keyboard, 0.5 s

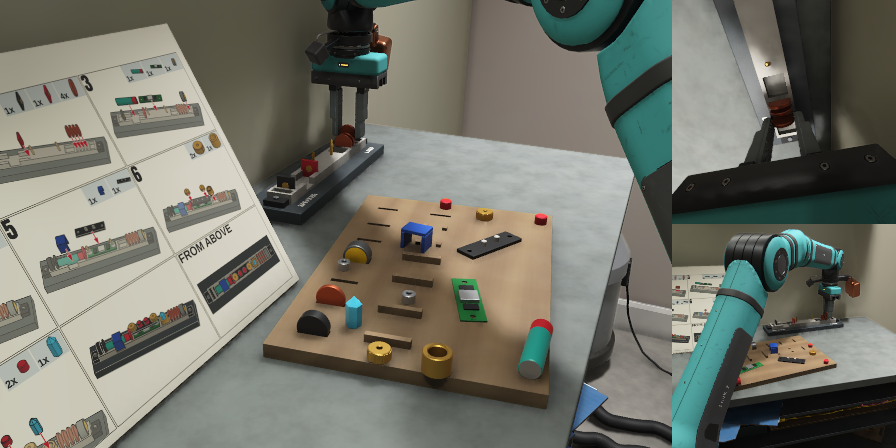R 23 301 1074, 0 100 0, -92 0 38, 28. Camera 358, 0 40 92, 100 -1 0

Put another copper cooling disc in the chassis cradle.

> f9 x5
